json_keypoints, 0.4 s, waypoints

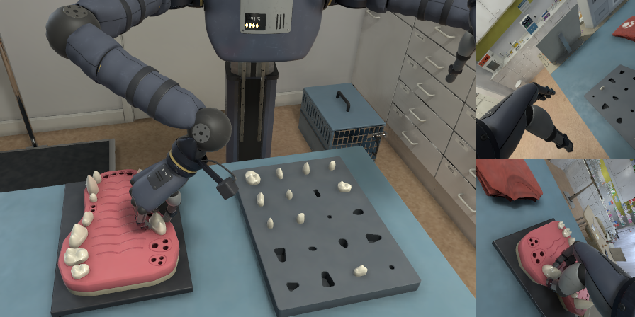R 558 -252 72, -23 -9 -97, 44 -90 -2, 13, tips 16 27 124, 15 64 125, 7 44 67, -10 41 60, -21 40 54. L 546 274 325, 0 0 -100, -100 0 0, 96, tips 15 12 123, 21 -106 124, 4 -106 125, -13 -107 122, -28 -104 102. Base. Camera 1133 -159 682, -77 8 -63, 8 100 2
{"right": {"points": [584.8, -241.9, 187.9, 550.3, -237.7, 71.9, 564.8, -266.9, 71.1], "thumb": [15.6, 26.7, 124.2], "index": [15.0, 64.4, 125.3], "middle": [6.9, 44.3, 66.9], "ring": [-9.9, 41.1, 60.3], "little": [-21.2, 39.9, 54.4]}, "left": {"points": [545.5, 273.9, 444.5, 487.5, 273.8, 324.5, 603.5, 273.8, 324.5], "thumb": [15.1, 12.0, 123.1], "index": [21.1, -105.6, 124.2], "middle": [4.0, -106.2, 125.3], "ring": [-12.5, -106.9, 121.5], "little": [-28.1, -104.4, 102.2]}, "base": [0.0, 0.0, 0.000]}

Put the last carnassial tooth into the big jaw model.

{"right": {"points": [585.1, -241.9, 192.7, 549.2, -235.0, 76.8, 566.2, -269.3, 75.8], "thumb": [15.5, 22.3, 124.4], "index": [15.2, 68.5, 125.5], "middle": [6.9, 44.3, 66.7], "ring": [-10.0, 41.7, 59.7], "little": [-21.6, 40.2, 53.7]}, "left": {"points": [545.9, 273.8, 444.4, 487.9, 273.7, 324.4, 603.9, 273.7, 324.4]}, "base": [0.1, 0.0, 0.000]}
